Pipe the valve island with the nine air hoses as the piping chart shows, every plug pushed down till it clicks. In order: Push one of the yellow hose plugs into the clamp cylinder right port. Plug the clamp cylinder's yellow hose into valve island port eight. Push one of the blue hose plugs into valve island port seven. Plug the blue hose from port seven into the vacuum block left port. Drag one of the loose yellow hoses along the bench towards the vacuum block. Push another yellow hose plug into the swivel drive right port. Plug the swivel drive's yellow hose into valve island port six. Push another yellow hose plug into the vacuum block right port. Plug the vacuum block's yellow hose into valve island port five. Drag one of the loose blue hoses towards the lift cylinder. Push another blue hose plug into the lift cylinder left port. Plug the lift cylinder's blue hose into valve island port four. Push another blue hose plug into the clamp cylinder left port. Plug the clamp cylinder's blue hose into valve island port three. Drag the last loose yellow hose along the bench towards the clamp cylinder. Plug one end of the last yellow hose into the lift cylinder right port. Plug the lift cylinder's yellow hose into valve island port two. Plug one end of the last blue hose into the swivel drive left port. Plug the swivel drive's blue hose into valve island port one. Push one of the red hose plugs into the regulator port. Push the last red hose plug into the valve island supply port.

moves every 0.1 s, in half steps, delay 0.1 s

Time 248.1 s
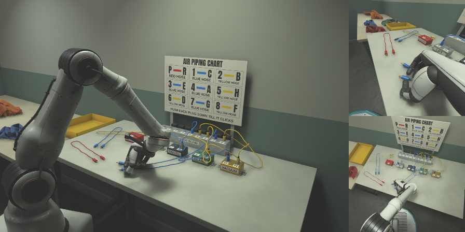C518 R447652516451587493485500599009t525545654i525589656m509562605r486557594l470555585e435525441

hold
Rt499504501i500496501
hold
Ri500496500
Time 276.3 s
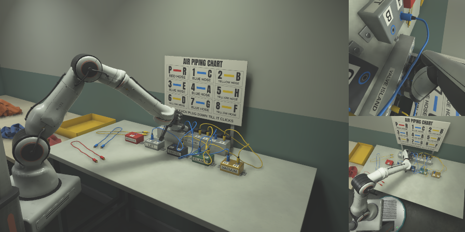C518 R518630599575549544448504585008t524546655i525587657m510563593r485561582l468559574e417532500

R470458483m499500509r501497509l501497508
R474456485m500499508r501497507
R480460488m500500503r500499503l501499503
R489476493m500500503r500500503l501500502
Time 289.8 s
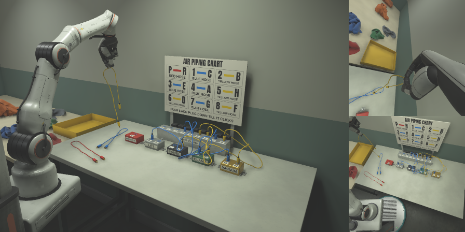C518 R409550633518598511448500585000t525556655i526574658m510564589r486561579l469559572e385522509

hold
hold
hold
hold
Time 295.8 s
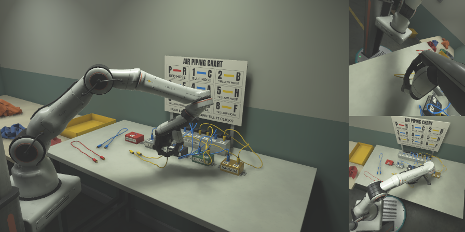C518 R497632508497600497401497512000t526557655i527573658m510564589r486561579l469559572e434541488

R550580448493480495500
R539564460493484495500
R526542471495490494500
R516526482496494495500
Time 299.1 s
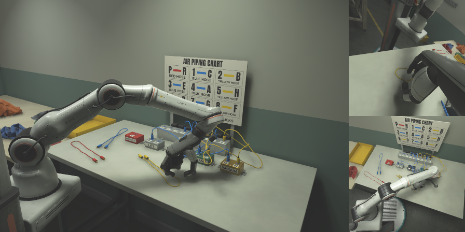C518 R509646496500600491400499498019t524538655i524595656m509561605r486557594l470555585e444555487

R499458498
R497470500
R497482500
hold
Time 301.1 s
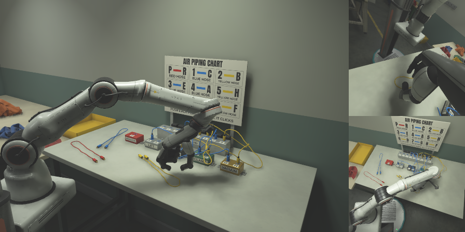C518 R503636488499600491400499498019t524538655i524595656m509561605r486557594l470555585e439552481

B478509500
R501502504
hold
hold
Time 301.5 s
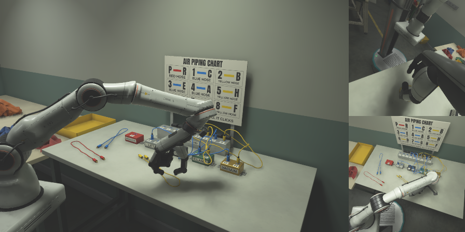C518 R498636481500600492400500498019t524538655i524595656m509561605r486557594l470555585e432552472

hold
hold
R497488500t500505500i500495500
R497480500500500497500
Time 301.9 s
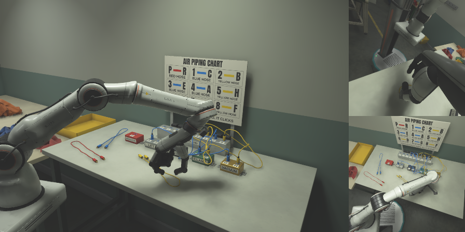C518 R499636481499600491400499498019t524538655i524595656m509561605r486557594l470555585e433552473

R495476504502506496500i500495500
R491478508505512496500t500502500i500497500
R487486516507526496500
R482496525509540498500t500499500i500499500
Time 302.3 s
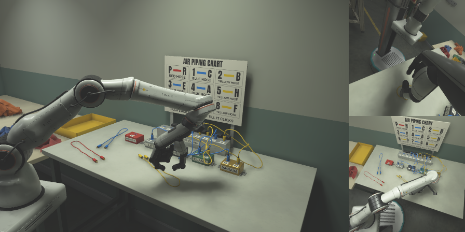C518 R498632483502600493400502504011t524543655i525590657m509561605r486557594l470555585e431549472

R478502533513550500500t500500499i500496499m500500499r500500499l500500499
R475504539514558501500t500501500i500499500m500501501
R473504540514562504500t500502499i500497499m500501500
R473502540512562508500t500501500i500501500m500501501
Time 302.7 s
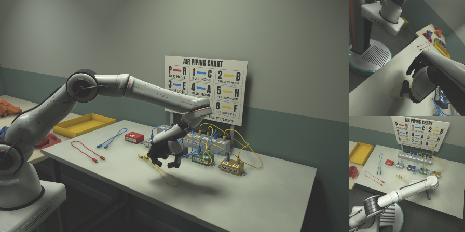C518 R492633492500600501412499548010t524544654i525589656m509562605r486557593l470555584e425542467

R475502542512564511500l500500501
R476504543513562513500t500500501m500500501r500500501
R476504540511562514500
R475504542510562518500i500499500
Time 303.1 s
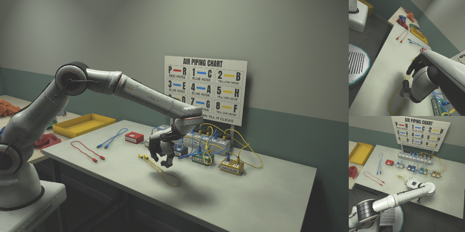C518 R488634501494599508439490579010t524544655i525589656m509562605r486557594l469555585e421537464

R475502542510560518500
R476504540508560519500
R475504542507560521500
R475504542505556519500
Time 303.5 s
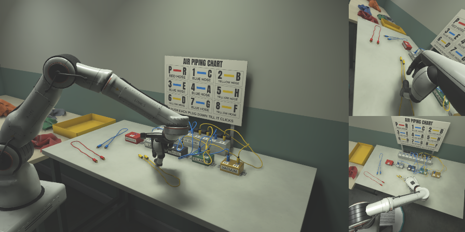C518 R482635511484597519488479597010t524544655i525589657m509562606r486557594l469555585e411529461

R473504543504556520500
R473504543504554520500
R475506542504552520500
R475504542502550519500
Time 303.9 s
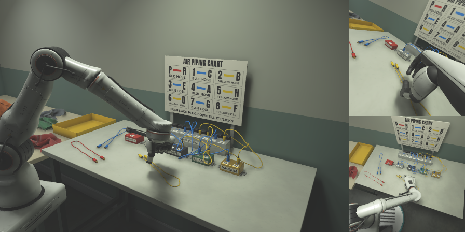C518 R477636520479594527526479594010t524544655i525589657m509562606r486557594l469555585e404525462

R472504541501548520500
R470504543500548518500
R473504543501544517500
R473504543500542516500
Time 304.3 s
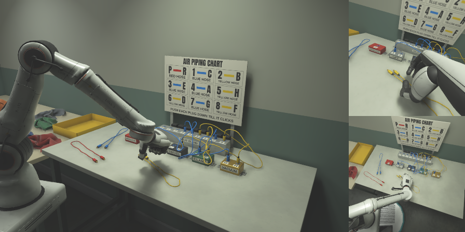C518 R471637531475590537564486576010t524544655i525589657m509562606r486557594l469555585e392519464

R473504540499540514500
R475504539500536513500
R480506532500528510500
R487510521499518508500
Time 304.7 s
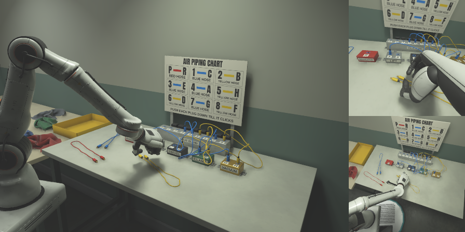C518 R467638538476587542581494558010t524544655i525589657m509562606r486557594l469555585e386517465

R492518512498510507500
R497526505498504507500
R498524501
R500516500500500503500
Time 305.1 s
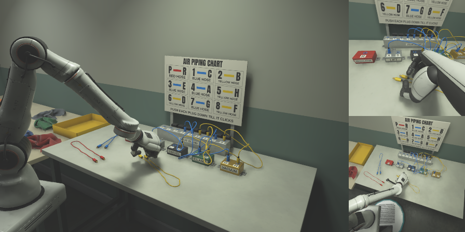C518 R465643541474587543585500553010t524544655i525589657m509562606r486557594l469555585e387518467

R499508498
hold
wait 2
R500500500
hold
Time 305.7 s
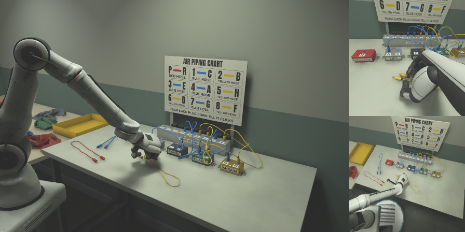C518 R465645541473586543585500553010t524544655i525589657m509562606r486557594l469555585e388518468

hold
hold
R486500517500498500500
R474502537500496500500
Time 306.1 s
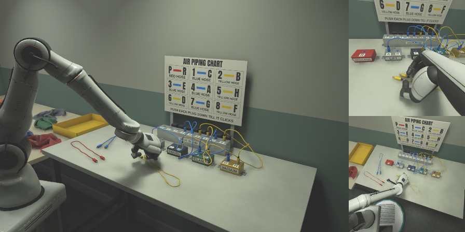C518 R465645541473586543585500553010t524544655i525589657m509562606r486557594l469555585e388518468

R468502547499494498500
R467502545499494498500
R469502544500496500500
R472506539502496499500
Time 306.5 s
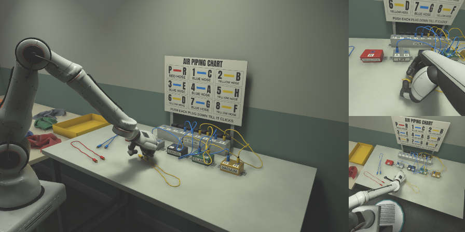C518 R458646552472587540582501557010t524544655i525589657m509562606r486557594l469555585e387518471

R488520517
R505530491
R515524474501500502500
R518508472
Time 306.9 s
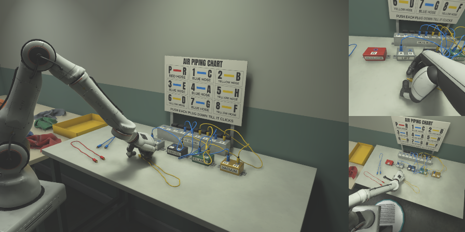C518 R457650553472587540582500558010t524544655i525589657m509562606r486557594l469555585e389519473

R518500472
R515500474
R510502484
R502504496
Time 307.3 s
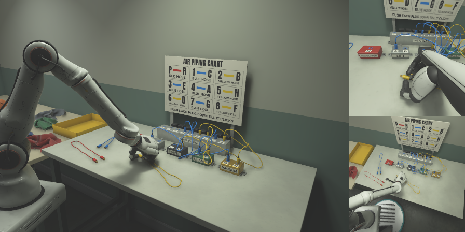C518 R461651547471587541582500558010t524544655i525589657m509562606r486557594l469555585e392520472

R498508501
R498510501
hold
hold
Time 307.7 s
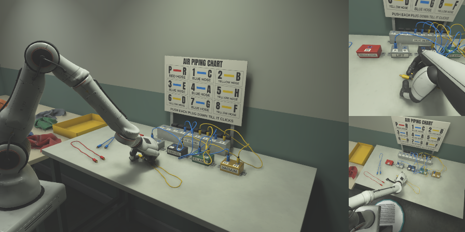C518 R461652547471587541582500558010t525544655i525589657m509562606r486557594l469555585e393520472

hold
Rt500501500i500498500
Rt499505500i500495500
hold
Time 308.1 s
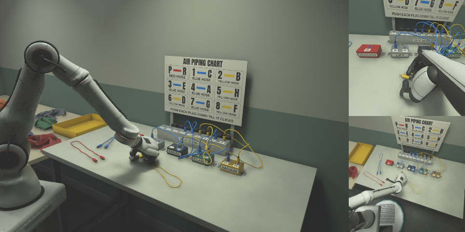C518 R461652547472587540582500558009t525545655i525588657m509562606r486557594l469555585e393520472

Ri500495500
Rt500502500i501495500
Rt500502500i501495500
Rt500503500i501495500
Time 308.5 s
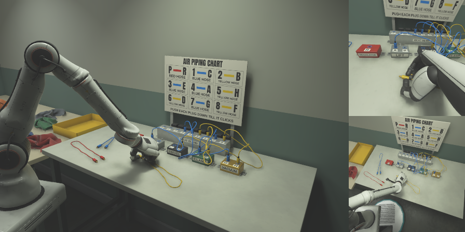C518 R461652547472587540582500558001t525549654i526582657m509562605r486557594l469555585e393520472

Rt499500500i500498499
Rt500506497i501493496m500500497r500500497l501501497
Rt501512494i502488493m500499495r500500496l501501496
Rt502515493i503486492r500500496
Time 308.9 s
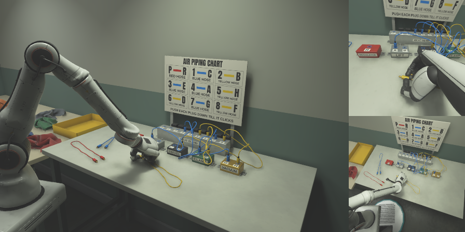C518 R461652547472587540582500558000t525551654i526579656m509562604r486557592l470556583e393520472

Rm500500495r500500496l501501496
Rt501516493i502486492m500500495r500500496
Rt501515493m500500496r500500496l501501497
Ri502486493m500500496r500501496l500501497
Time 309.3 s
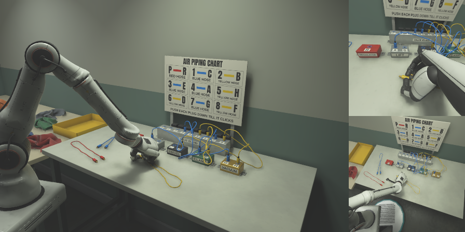C518 R461652547471587540582500558000t525551654i526579656m509561597r486557587l470557579e393521472

Rm500500496r500501496l500501497
Rm500500496r500501496l500501497
R497494500m500501496r499501496l500501497
R497486500i502485492l500501497
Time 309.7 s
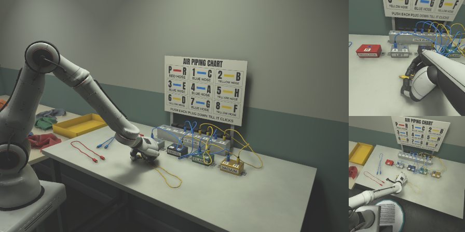C518 R461652547471587540582500558000t525551654i527579656m509562591r486558582l469558574e393520472

R498474501t501515493m500502498r499502498
R499468498t501511495i502490495m500502498
R499466498t500507497i501493497r500502499l500501499
R499470498r500502499
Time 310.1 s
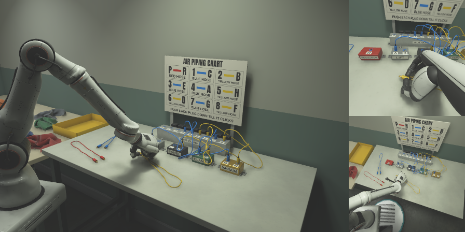C518 R461647547471587541582500558000t525551654i526579656m509564589r486560580l469559572e390519471

R500480500
hold
Rl501499500
hold
hold
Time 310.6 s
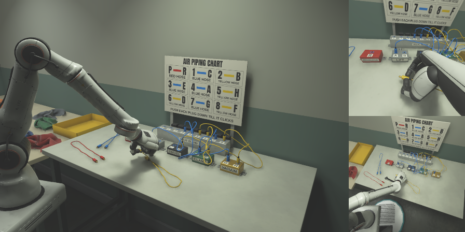C518 R461644547471587541582500558000t525551654i526579657m509564588r486561579l469559572e387518469

hold
hold
hold
R500500500
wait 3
R497488500500500497500
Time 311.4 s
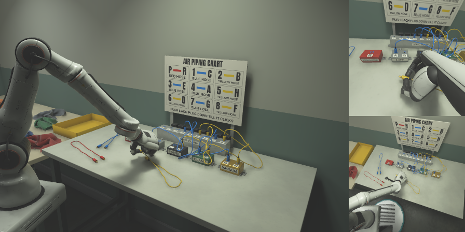C518 R461644547471587541582500558000t525551654i526579657m509564588r486561579l469559572e388518470

R497476500502498496500
R498468501502496493500
R501468504502492490500
R505476512503482485500
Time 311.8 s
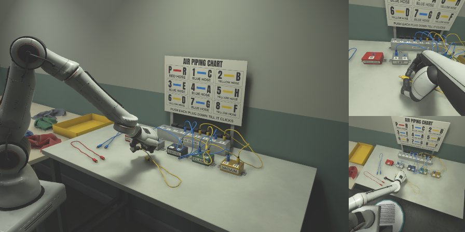C518 R461639548474587541580496559000t525551654i526579657m509564588r486561579l469559572e385517468

R510482518501472479500
R512488524500462474500t501508497i502492496
R512488527501456470500t501510496i502490495m500500501
R513488528503454466500t501511495i502489494
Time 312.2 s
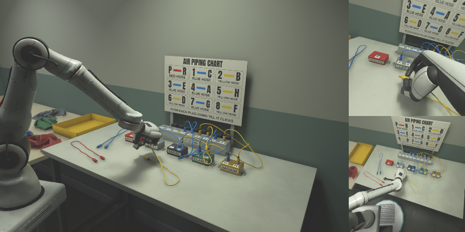C518 R464636553481592535559482579000t525551654i526579657m509564589r486561579l469559572e388518470

R513486528505454465500t502513494i502487493
R513488528505454465500t502515493i503486492
R513488525506454464500t502516492i503485491
R513488525508456462500
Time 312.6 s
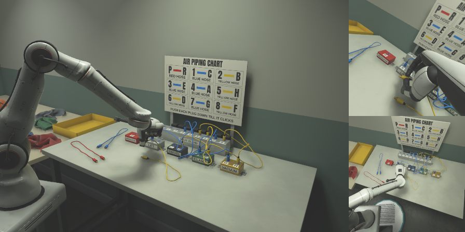C518 R468634558493594533526470592000t525551654i527578656m509564589r486561579l469559572e393520472

R513488525509456464500
R510490525509456464500
R512490524509456461500
R512490524512458461500
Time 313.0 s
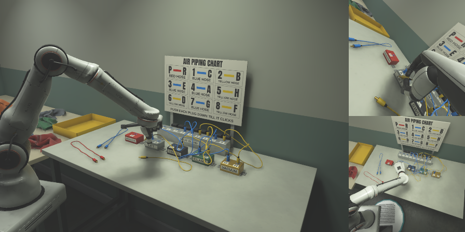C518 R472631565510591540479463591000t525551654i526578656m509564589r486561579l469559572e400524475

R512490524514458463500
R513490523515458462500
R513492523514460460500
R513492523515460459500
